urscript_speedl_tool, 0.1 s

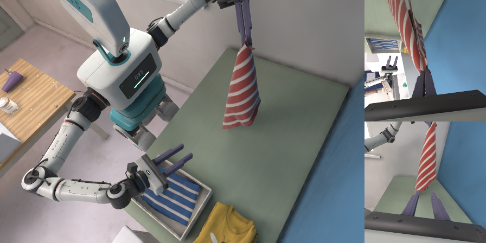R -134 710 288, 73 31 61, 64 0 -77, 39. L 96 447 503, 3 54 -84, 98 -20 -9, 3. Base. Camera 1004, -17 85 50, 98 20 0

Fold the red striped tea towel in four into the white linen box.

speedl(in_tool([0.000, 0.000, 0.000, 0.00, 0.00, 0.00]), a=5) # right
rq_move(178) # right
speedl(in_tool([0.000, 0.004, 0.002, -0.34, 0.03, -0.52]), a=5) # left
rq_move(249) # left
set_base([0.000, 0.000, 0.00])
